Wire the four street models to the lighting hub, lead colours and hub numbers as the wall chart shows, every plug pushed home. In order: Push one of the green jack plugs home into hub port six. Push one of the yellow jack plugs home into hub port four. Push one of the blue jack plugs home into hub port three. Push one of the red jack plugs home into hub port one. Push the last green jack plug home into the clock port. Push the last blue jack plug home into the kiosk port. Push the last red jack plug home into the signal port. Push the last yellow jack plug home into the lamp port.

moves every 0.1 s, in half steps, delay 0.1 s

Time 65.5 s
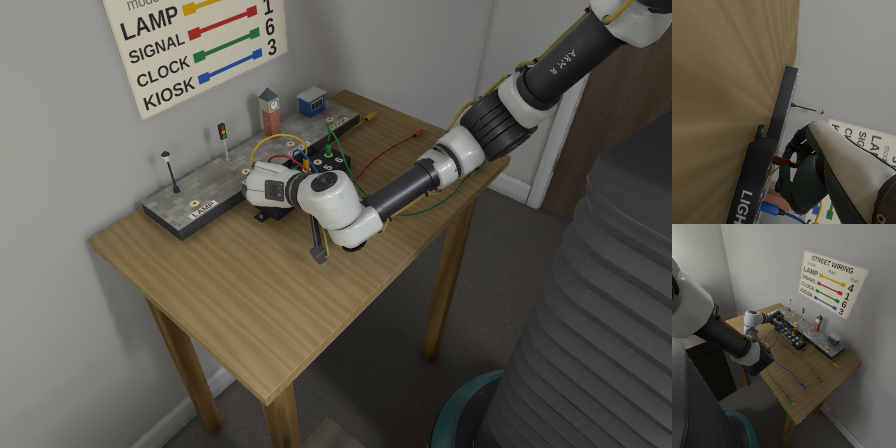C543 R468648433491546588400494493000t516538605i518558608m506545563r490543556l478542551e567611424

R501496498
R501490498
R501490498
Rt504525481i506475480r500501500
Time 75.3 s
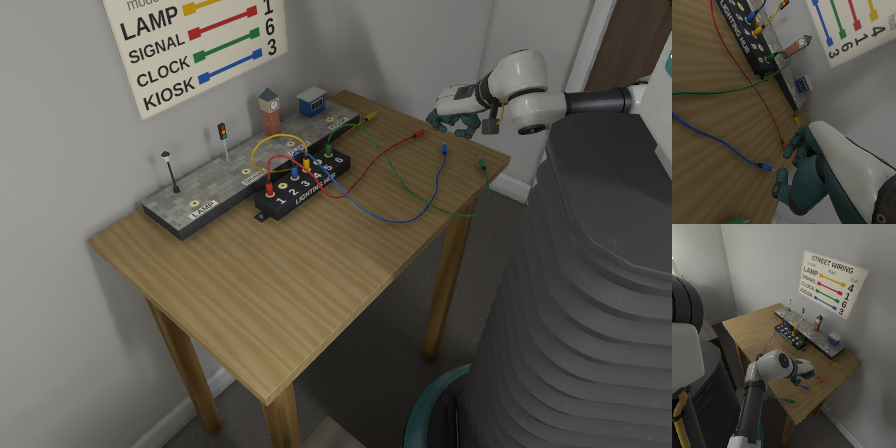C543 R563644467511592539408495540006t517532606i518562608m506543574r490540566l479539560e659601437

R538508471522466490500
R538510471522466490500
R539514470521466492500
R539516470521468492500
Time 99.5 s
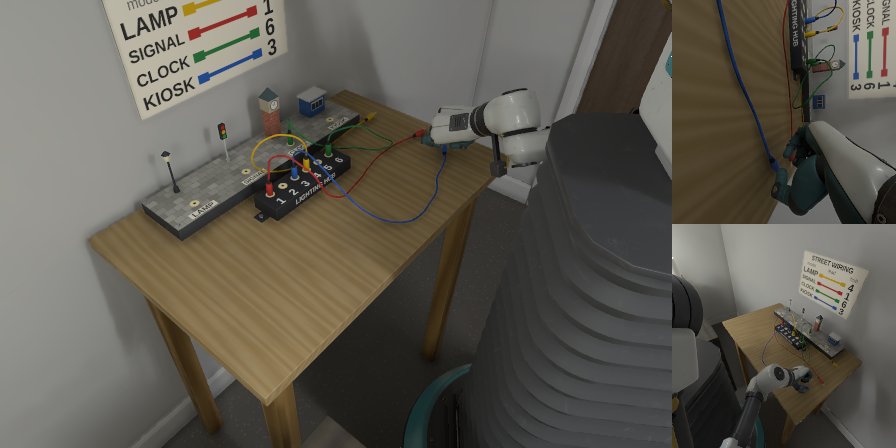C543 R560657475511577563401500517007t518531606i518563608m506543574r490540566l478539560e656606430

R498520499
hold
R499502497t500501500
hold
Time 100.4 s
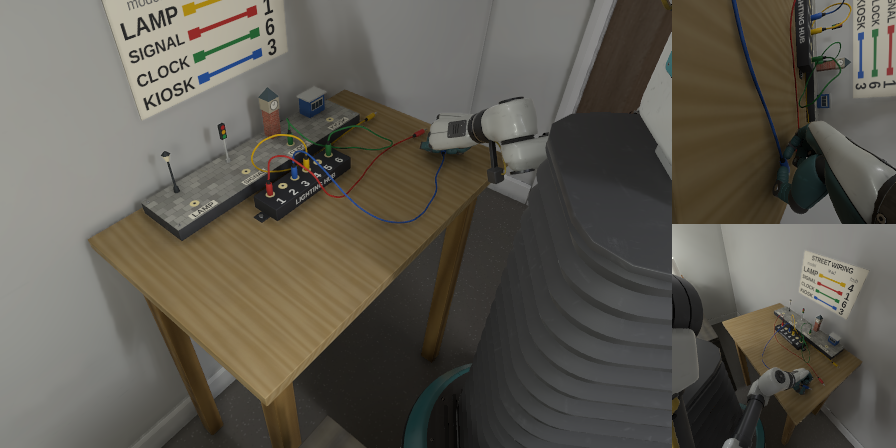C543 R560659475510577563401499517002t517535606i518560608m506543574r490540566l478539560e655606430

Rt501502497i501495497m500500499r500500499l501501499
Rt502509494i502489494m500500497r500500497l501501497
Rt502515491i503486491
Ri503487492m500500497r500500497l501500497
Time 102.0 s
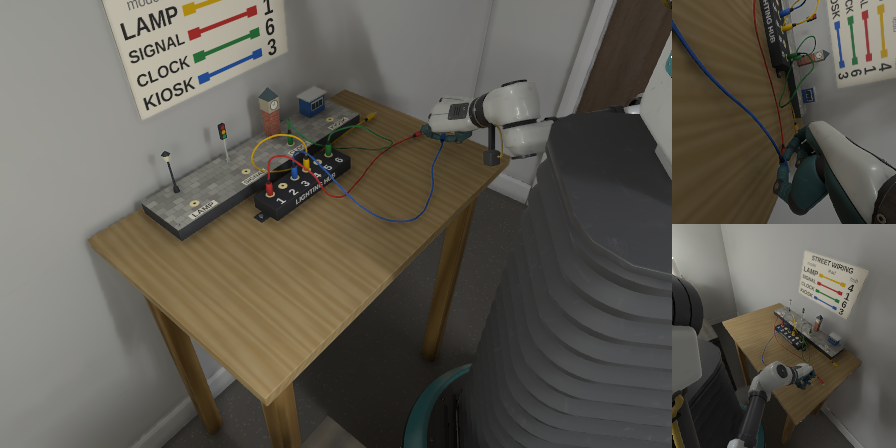C543 R558650476507582556405489528001t518535606i519558608m506544563r490542556l478542551e656604435

R463460511481526528500
R462466510483524529500
R462472513484524528500
R461476512484526528500
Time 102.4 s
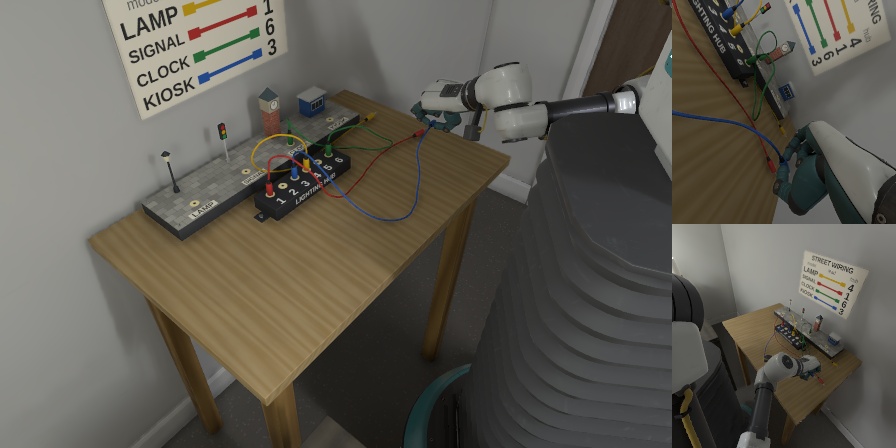C543 R550642478497590543416474548001t518535606i518558608m506545562r490543556l478542550e651603443

R462480513484526528500
R461482512483524529500
R460484513483524529500
R461486514484524528500
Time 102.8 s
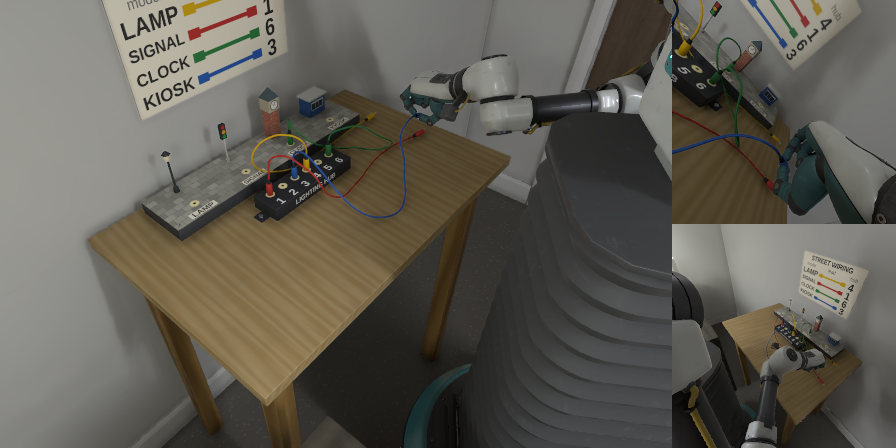C543 R542639481486593534432466565001t518535606i518558608m506545562r490543556l478542550e646606445

R462488513484526528500
R462488513483526529500
R461490512483526529500
R460490513483524529500
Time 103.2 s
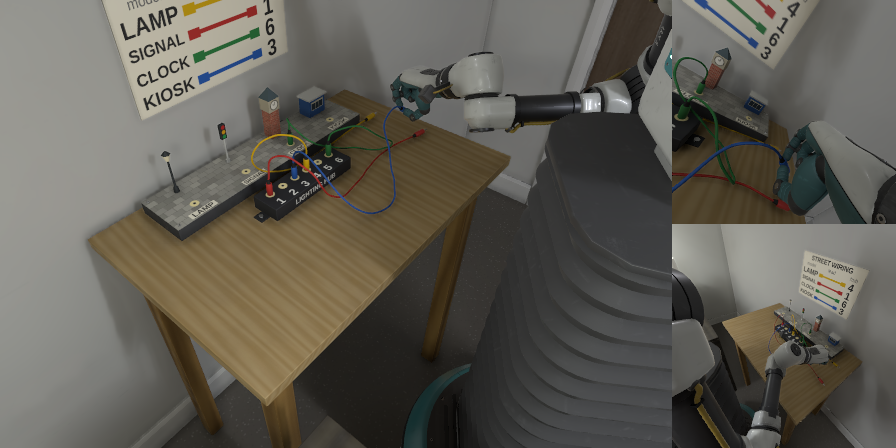C543 R534637483473593526452464580001t518535606i518558608m506545562r490543556l478542550e639609444

R460492513481524528500
R461492514481524528500
R461492514484524528500
R461492514484526528500
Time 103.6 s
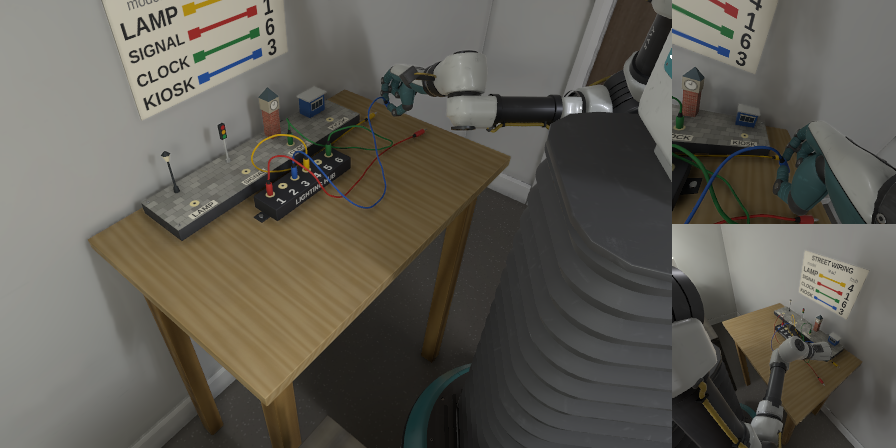C543 R526636486459589520473467590001t518535606i518558608m506545562r490543556l478542550e632612443

R459492515483526529500
R459494515483526529500
R458496517484524528500
R456498516482524527500
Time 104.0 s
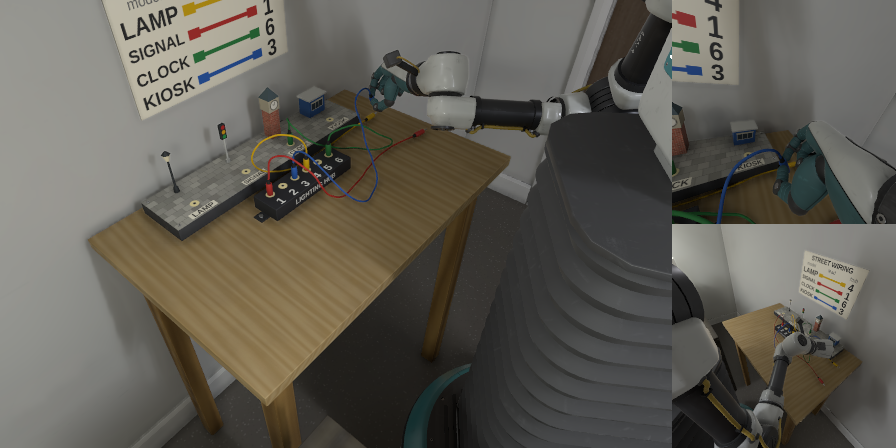C543 R518635489447583518492474596001t518535606i518558608m506545562r490543556l478542550e625614441

R456498516481524528500
R455500517483526529500
R454504519483526529500
R450508522484524528500
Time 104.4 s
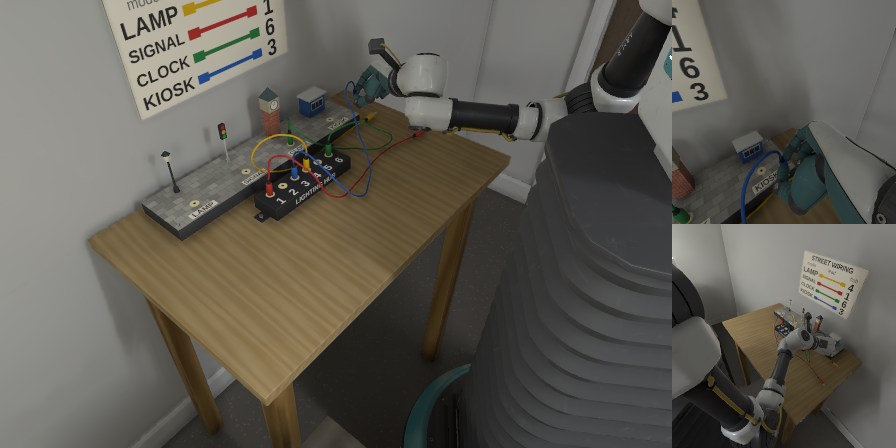C543 R509635493435573519513487598001t518535606i518558608m506545562r490543556l478542550e615616439

R446514524486522524500
R446522524489518519500
R456532520493510512500
R470534515t500508496
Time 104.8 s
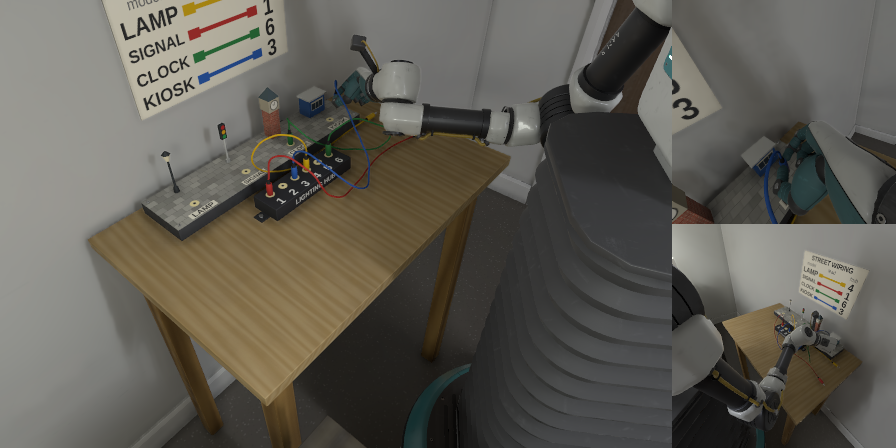C543 R498639498427565522528499596001t518535606i518558608m506545562r490544556l478542550e603617437

R486522508t500510495i502491495
R495506501t501509496i502492496
Rt501507496i502493496
Rt501507497i501493496
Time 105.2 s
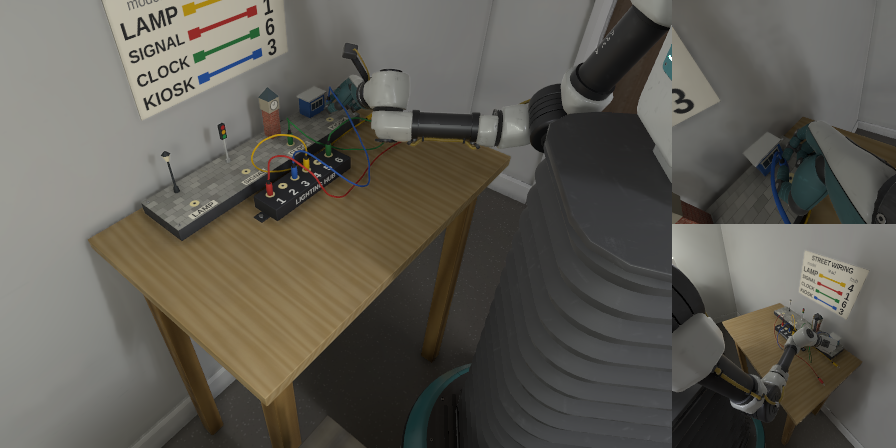C543 R495643500426564522528500596001t517535606i519558608m506545562r490544556l478542550e598616437

hold
hold
R503496499
R505496499
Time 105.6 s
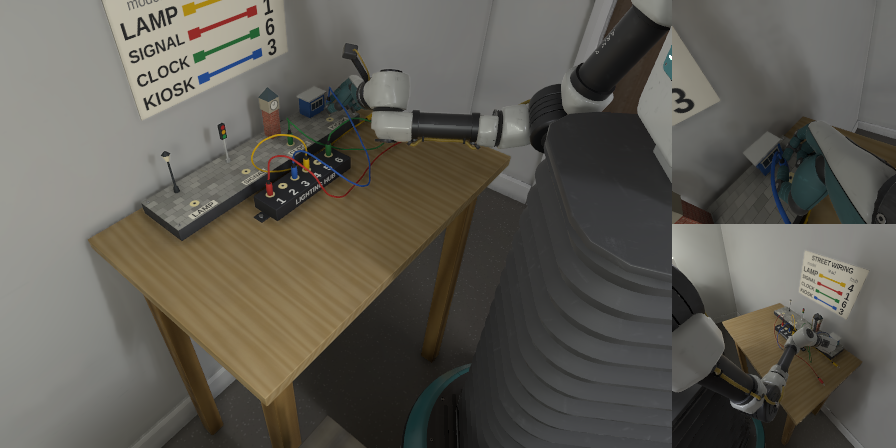C543 R495643500426564522528500596001t517535606i519558608m506545562r490544556l478542550e598616437

hold
hold
hold
R498500499
R498506499
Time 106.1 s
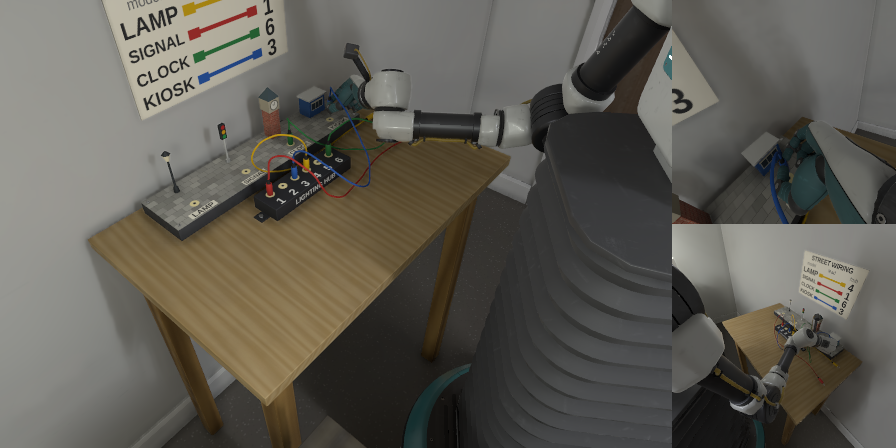C543 R496644500426564522528500596001t517535606i519558608m506545562r490544556l478542550e599616437

R499508497
R499508497
R499504497
R501504498
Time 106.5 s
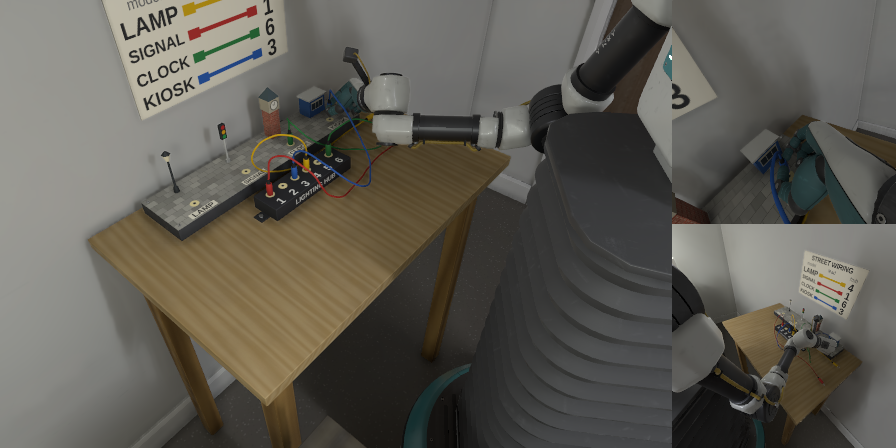C543 R495646500426564522528500596001t517535606i519558608m506545562r490544556l478542550e598616436

R501504498
hold
R501500498
hold
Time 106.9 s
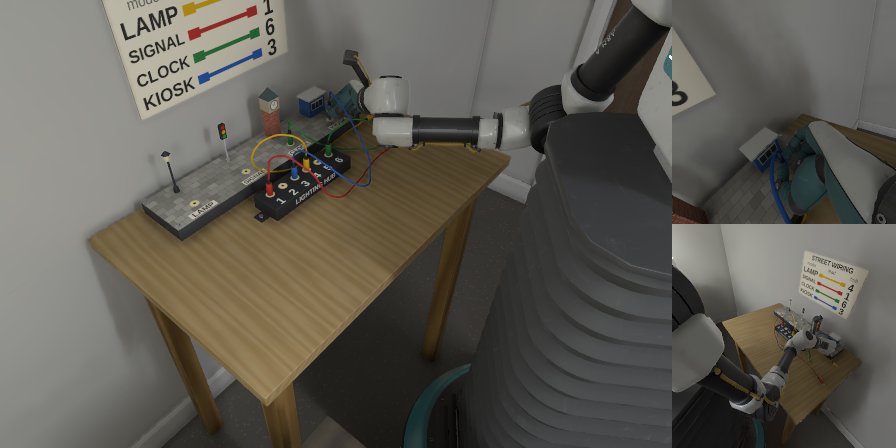C543 R495647500426564522528500596001t517535606i519558608m506545562r490544556l478542550e598616436

hold
R501500498t501509496i501492495l501500501
Rt501513493i502488493
R501504498t502513493
R501508498t502516491i503485491
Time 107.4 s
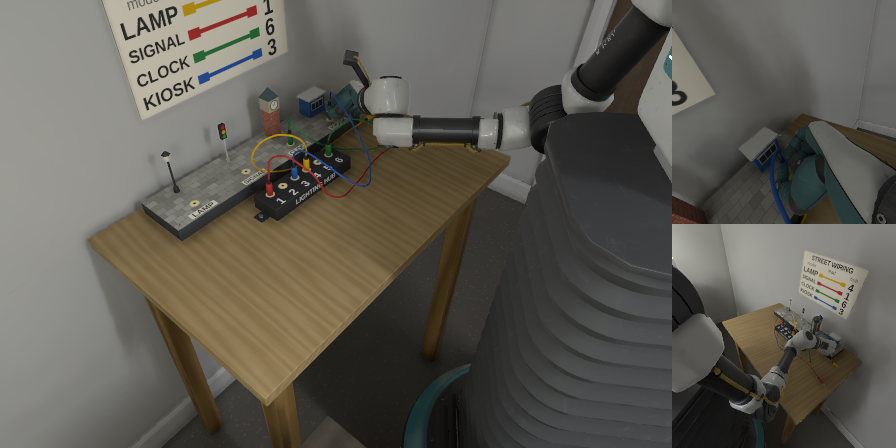C543 R495647500426564522528500596001t517535606i518558608m506545562r490544556l478542551e598617436

R501512498t502519488i504483488
R499512497t502522486i504480486
Rt503524484i505478484
R501506498500500500500t503527481i505476482
